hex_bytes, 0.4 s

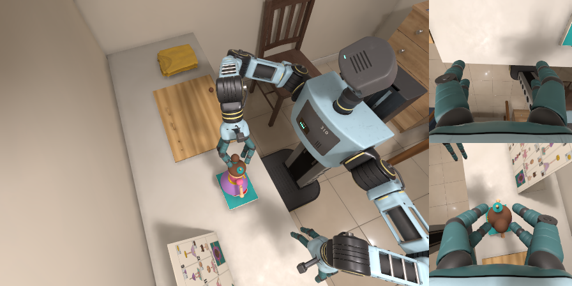R 59 609 258, 12 82 -57, -98 1 -20, 38, tips 19 -27 131, 19 27 131, -19 24 130, -19 -25 130. L 284 735 -8, 0 100 0, -39 0 92, 112, tips 19 66 131, 19 -66 131, -19 -66 131, -19 66 131. Base. Camera 945, -2 89 46, 100 2 0

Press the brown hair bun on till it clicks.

8937F3756800800800B9680082C8018007D58018007DB7FA8008277F9800800800800800800000800800800800800800800800800800800800800800800
